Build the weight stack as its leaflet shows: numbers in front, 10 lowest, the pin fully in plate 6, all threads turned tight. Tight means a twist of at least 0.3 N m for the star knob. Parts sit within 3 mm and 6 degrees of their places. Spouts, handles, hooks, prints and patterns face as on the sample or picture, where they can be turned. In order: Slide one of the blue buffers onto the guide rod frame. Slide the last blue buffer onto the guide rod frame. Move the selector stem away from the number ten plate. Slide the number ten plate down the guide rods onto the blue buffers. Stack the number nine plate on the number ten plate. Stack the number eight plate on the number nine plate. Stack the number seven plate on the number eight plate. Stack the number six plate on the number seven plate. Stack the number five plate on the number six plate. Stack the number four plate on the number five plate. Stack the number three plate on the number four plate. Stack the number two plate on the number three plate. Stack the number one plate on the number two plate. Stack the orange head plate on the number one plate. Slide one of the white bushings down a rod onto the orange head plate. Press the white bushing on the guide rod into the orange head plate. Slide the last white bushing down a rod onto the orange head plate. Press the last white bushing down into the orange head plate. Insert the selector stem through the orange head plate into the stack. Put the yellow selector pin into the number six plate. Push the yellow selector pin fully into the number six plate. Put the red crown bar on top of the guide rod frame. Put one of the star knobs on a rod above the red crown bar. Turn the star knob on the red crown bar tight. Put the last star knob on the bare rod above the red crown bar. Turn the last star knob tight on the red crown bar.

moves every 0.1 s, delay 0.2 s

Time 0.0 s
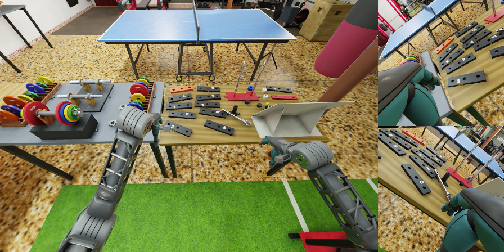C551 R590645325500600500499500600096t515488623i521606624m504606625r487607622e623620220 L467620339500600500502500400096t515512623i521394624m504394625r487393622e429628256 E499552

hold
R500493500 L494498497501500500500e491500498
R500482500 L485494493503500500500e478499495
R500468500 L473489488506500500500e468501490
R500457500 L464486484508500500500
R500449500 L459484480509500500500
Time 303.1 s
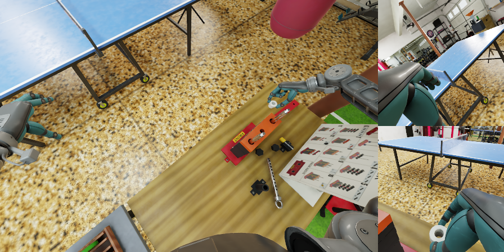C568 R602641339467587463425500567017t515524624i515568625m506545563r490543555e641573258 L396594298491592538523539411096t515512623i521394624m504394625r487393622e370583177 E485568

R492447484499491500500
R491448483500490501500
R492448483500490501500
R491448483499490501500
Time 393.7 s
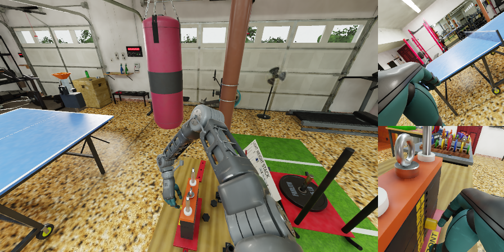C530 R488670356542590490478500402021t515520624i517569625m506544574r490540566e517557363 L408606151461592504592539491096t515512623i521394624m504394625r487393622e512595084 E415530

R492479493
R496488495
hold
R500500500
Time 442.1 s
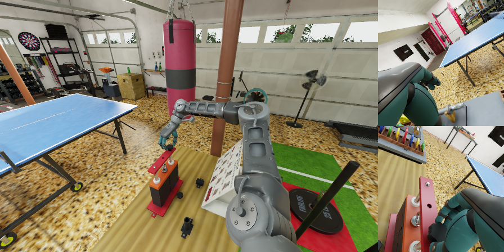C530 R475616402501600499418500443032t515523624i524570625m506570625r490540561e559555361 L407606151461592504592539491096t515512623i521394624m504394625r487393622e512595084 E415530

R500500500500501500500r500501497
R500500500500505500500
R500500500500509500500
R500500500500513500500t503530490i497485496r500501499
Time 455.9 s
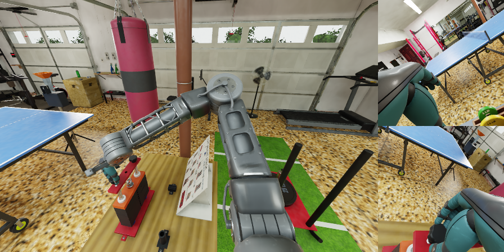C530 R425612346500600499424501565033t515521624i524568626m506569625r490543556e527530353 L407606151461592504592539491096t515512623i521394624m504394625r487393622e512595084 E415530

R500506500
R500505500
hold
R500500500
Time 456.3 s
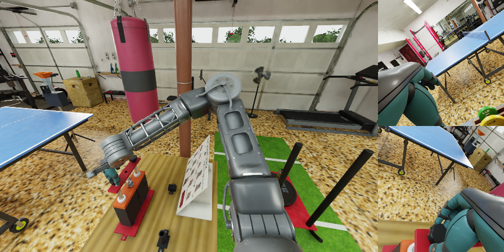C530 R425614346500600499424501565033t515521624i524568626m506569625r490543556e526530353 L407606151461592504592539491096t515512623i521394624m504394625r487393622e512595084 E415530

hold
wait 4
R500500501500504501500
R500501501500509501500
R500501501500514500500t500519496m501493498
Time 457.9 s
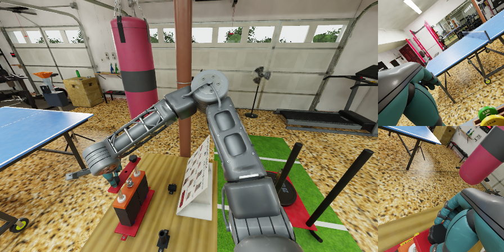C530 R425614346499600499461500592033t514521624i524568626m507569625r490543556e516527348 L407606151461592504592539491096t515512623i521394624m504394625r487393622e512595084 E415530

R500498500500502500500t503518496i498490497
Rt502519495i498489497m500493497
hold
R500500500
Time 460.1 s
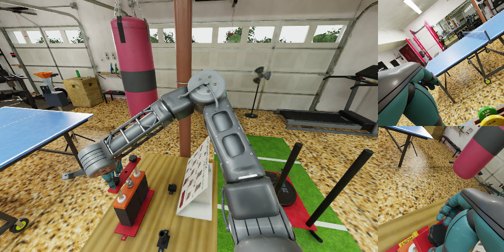C530 R425614346499600500467500595048t514515624i524578625m507577625r490541561e513527347 L407606151461592504592539491096t515512623i521394624m504394625r487393622e512595084 E415530

R494499511
R492500510
R489500508
R486500508
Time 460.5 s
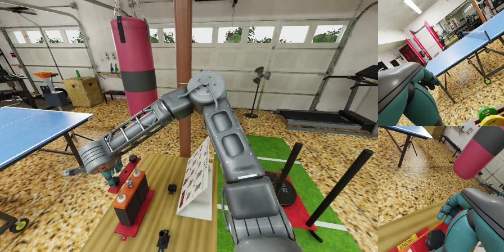C530 R424614349500600499467501595059t514508624i524582625m507582625r490540566e513528348 L407606151461592504592539491096t515512623i521394624m504394625r487393622e512595084 E415530

R486500511t502510500
R489500515501500500500t501513500
R496500518t499515500
R502500518t495514500
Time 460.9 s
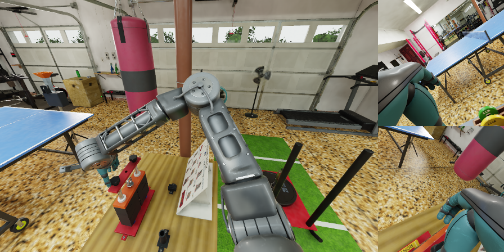C530 R420614351499600499467501595065t517502624i524582625m507582625r490540566e510529347 L407606151461592504592539491096t515512623i521394624m504394625r487393622e512595084 E415530

R509501515
R514501511t491504499
R517501504t493499500
R516501497t495495500
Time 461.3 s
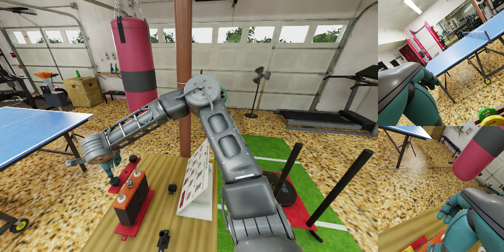C530 R419614357500600500468500595048t519519624i524582625m507582625r490540566e511530349 L407606151461592504592539491096t515512623i521394624m504394625r487393622e512595084 E415530

R513501491t497493500
R509501486t499490501
R504501483t501488501
R497501481t504486501
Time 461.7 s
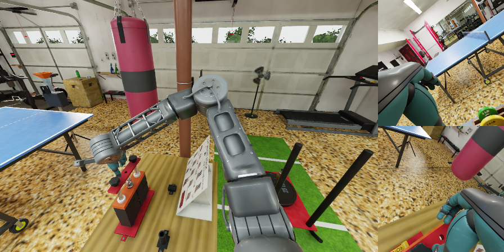C530 R426614357500600500467500595045t510522623i524582625m507582625r490540566e517530351 L407606151461592504592539491096t515512623i521394624m504394625r487393622e512595084 E415530

R490501484t508486501
R484500488t512490501
R482499496t515498501
R482500503t513504501
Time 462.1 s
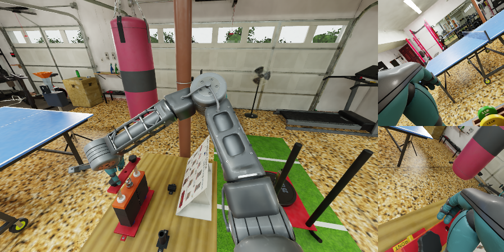C530 R425615351500600500467500594063t506504623i524582625m507582625r490540566e515529350 L408606151461592504592539491096t515512623i521394624m504394625r487393622e512595084 E415530

R485500511t509508501
R490500515t504510500
R497500516t500511500
R504500516t497511500e507501504
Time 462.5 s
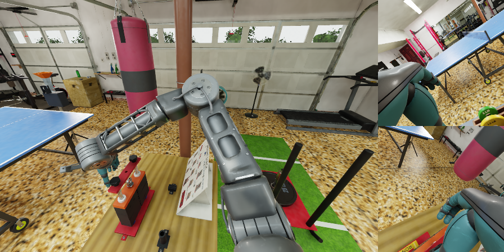C530 R419614352500600499467501594065t522502624i524582625m507582625r490540566e510529348 L407606151461592504592539491096t515512623i521394624m504394625r487393622e512595084 E415530

R510500514t495509500e511500505
R515501510
R517502503t491501500
R517502495t489496501
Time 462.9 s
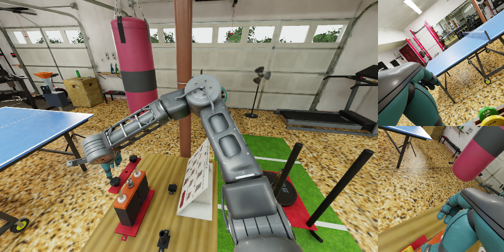C530 R420614358499600500468500595050t525517624i524582625m507582625r490540566e512530349 L407606151461592504592539491096t515512623i521394624m504394625r487393622e512595084 E415530

R513502488t489492501
R509502483t491488501
R502502481t496484501
R494502481t501483501
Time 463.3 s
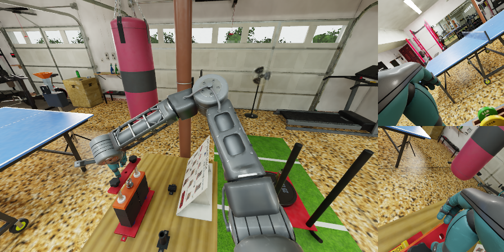C530 R426614357500600500468500595043t511524623i524582625m507582625r490540566e517530351 L407606151461592504592539491096t515512623i521394624m504394625r487393622e512595084 E415530

R488501486t507485501
R483500491t511492501
R482500499t513499501
R483500506t512505501
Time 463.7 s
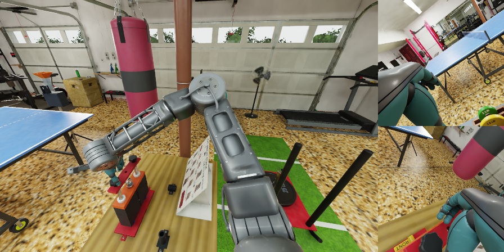C530 R424615351500600500467500594064t505503623i524582625m507582625r490540566e514529349 L408606151461592504592539491096t515512623i521394624m504394625r487393622e512595084 E415530

R488500512t509509501
R493500516t505512500
R499500517t500513500
R506501516t497513500
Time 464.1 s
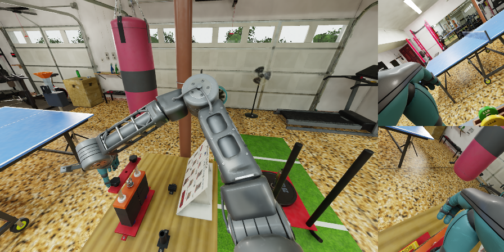C530 R419615353500600499467501595067t521500624i524582625m507582625r490540566e510530348 L407606151461592504592539491096t515512623i521394624m504394625r487393622e512595084 E415530

R512501513t494510500
R517501507t493506500
R517501500t490500500
R516502493t489496500e511497501
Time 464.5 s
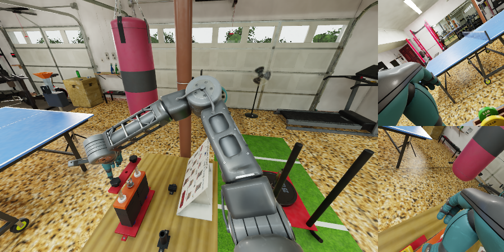C530 R420615358499600500468500595051t525516624i524582625m507582625r490540566e512531350 L407606151461592504592539491096t515512623i521394624m504394625r487393622e512595084 E415530

R511502487t490491501
R506502482t493487501
R499502481t498484501
R492501482t503483501
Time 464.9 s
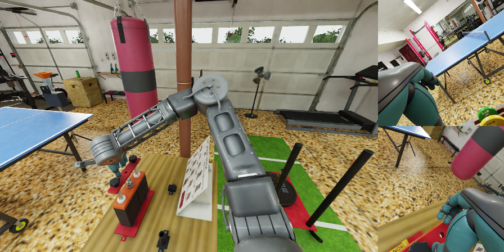C530 R426615356500600500468500595044t510524623i524582625m507582625r490540566e517530351 L408606151461592504592539491096t515512623i521394624m504394625r487393622e512595084 E415530

R486501487t508486501
R482500494t512493501
R482500501t513500502
R484500509t512505501
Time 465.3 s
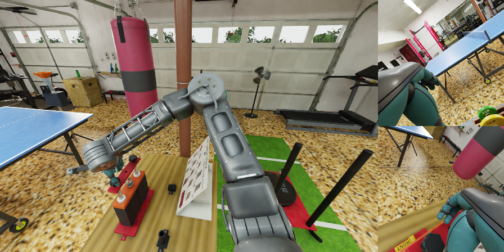C530 R424615350500600500467500594064t506503623i524582625m507582625r490540566e513529349 L408606151461592504592539491096t515512623i521394624m504394625r487393622e512595084 E415530

R489500514t507509501
R495500517t503512501
R502501517t499513500
R509501515t496512500
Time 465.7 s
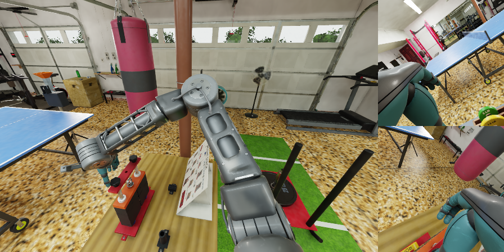C530 R418615353500600499467501595066t521501624i524582625m507582625r490540566e509530348 L407606151461592504592539491096t515512623i521394624m504394625r487393622e512595084 E415530

R514501510t494509500
R518501504
R517502497t490499500
R515502491t489494500
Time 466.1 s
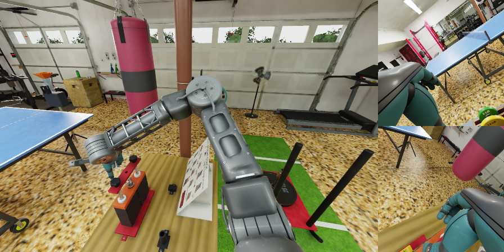C530 R421615358499600500468500595050t525517624i524582625m507582625r490540566e513531350 L407606151461592504592539491096t515512623i521394624m504394625r487393622e512595084 E415530

R510502490t489489500
Rt492484501
R501502496t498483501
Rt502485501
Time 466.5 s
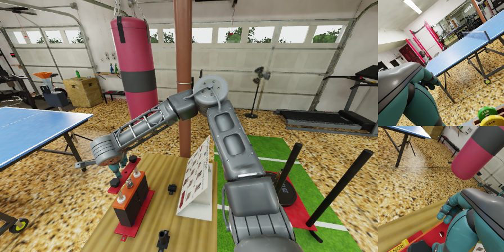C530 R426615356500600500468500595045t510522623i524582625m507582625r490540566e517531351 L408606151461592504592539491096t515512623i521394624m504394625r487393622e512595084 E415530

R500501498t504486500
Rt506487500
Rt507487500
Rt508487500
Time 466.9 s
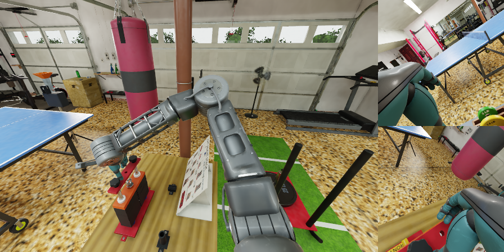C530 R427615356500600500467500595053t508514624i524582625m507582625r490540566e517531351 L407606151461592504592539491096t515512623i521394624m504394625r487393622e512595084 E415530

R499501495t509488500
R499501490t510488500
R498501485t510488500
R494501483t512488500
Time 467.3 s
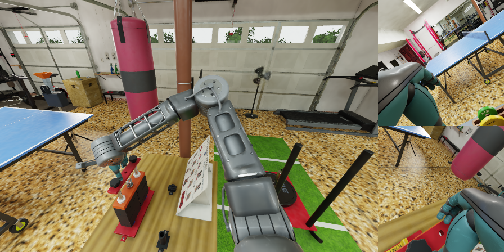C530 R427615356500600500467500594055t510512624i524582625m507582625r490540566e518531351 L408606151461592504592539491096t515512623i521394624m504394625r487393622e512595084 E415530

R491501483t514488500
Rt517486501
Rt521485501
Rt524484501
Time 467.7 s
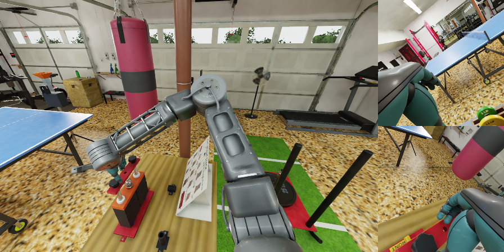C529 R426615353501600501467500594053t504515623i524582625m507582625r490540566e515530350 L408606151461592504592539491096t515512623i521394624m504394625r487393622e512595084 E415530

Rt527484500
R496501492t527483500
R500501497t528483500
R504500500e507499501
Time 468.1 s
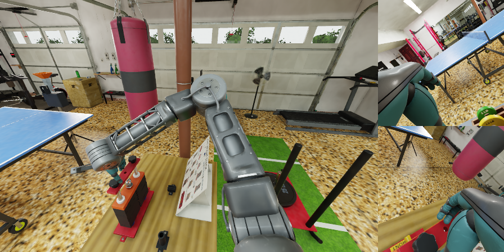C529 R426615353501600501466500594053t504515623i524582625m507582625r490540566e515530350 L408606151462592504592539491096t515512623i521394624m504394625r487393622e512595084 E415530

R507500498t526484499e507498500
R505501491
R496501482t518486497
R488500478t503499499i500496500m500496500
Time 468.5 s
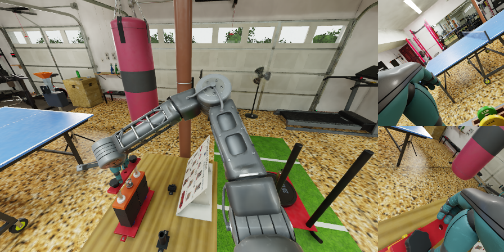C530 R430615354500600500466500594056t518511625i524582625m507582625r490540566e519530351 L408606151461592504592539491096t515512623i521394624m504394625r487393622e512595084 E415530

R488500483t488510501i499497500m500497500
R492501488t487526500i499491499m500491498r500500498
R496501493t491506500i500498500m500498500r500501500
R499501497t496504500r500500501
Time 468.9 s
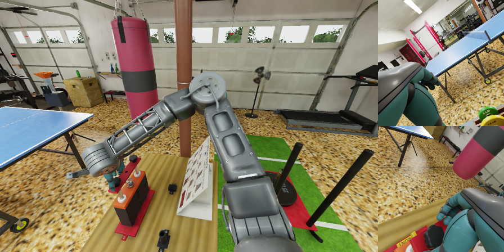C530 R426615347500600500467500594057t522507624i524579625m507579625r490540566e514529349 L407606151461592504592539491096t515512623i521394624m504394625r487393622e512595084 E415530

R500500500r500500501
Rt499501500
Rt499505500i500496500m500496500
Rt499505500
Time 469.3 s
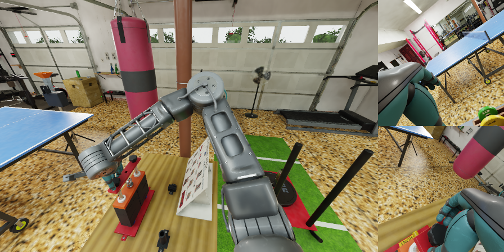C530 R425616346500600500467500595048t516515624i524577625m507577625r490540566e513528348 L407606151461592504592539491096t515512623i521394624m504394625r487393622e512595084 E415530

Rt500505500i500495500m500495500
Rt500504500i500496500m500496500
Rt500499500i500496500m500496500
Ri500496500m500496500
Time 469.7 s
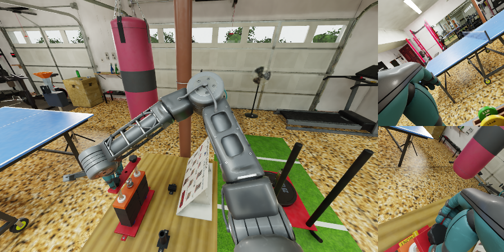C530 R425616346500600500467500595038t515519624i524572625m507573625r490540566e513528348 L407606151461592504592539491096t515512623i521394624m504394625r487393622e512595084 E415530

Ri500496500m500501500
Rt500502500i500501500m499500500
Rt501519496i499493498m499492497r500500498
Rt503531491i498487496m499485495r500500497
Rt502526493m500488496r500500497
Rt502529491i498485496m500486495r500500497
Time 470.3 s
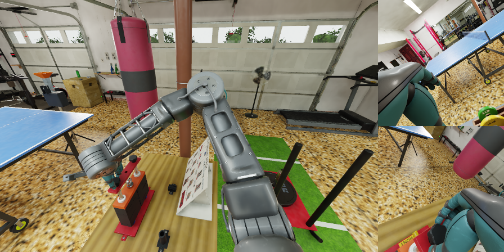C530 R425616346500600500467500595035t515520624i524569625m506570625r490540566e513528348 L407606151461592504592539491096t515512623i521394624m504394625r487393622e512595084 E415530

Rt502529491r500500497
Rt502530491m500485495r500500497
Rt502531490r500500497
R500500500500501500500t503532489i498484495m500485494r500501497
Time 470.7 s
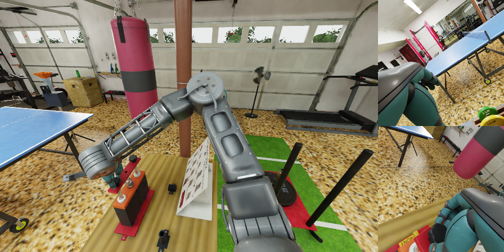C530 R425616346500600500467500595032t515522624i524568625m506569625r490540561e513528348 L407606151461592504592539491096t515512623i521394624m504394625r487393622e512595084 E415530

R500500500500505500500t503533489m500484494r500501497
R500500500500509500500t503534488
R500500500500514500500t503535488i497483495r500501498e489503497
R500500500500518500500t505538485i497482494m499481492e486507500
